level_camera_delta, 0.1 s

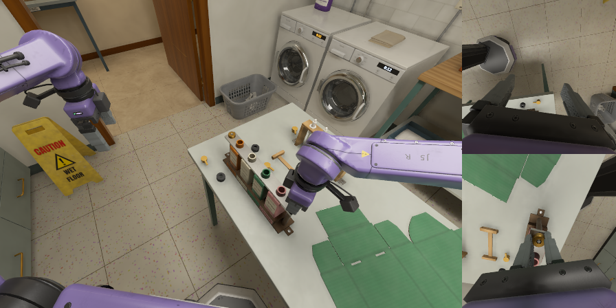R 168 498 229, 0 100 0, -54 0 -84, 24. L -342 393 389, 0 100 0, -21 0 98, 94. Base. Camera 650, 0 78 63, 100 0 0

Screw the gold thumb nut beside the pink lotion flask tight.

R500500501500500500510 L500500500 B500500500
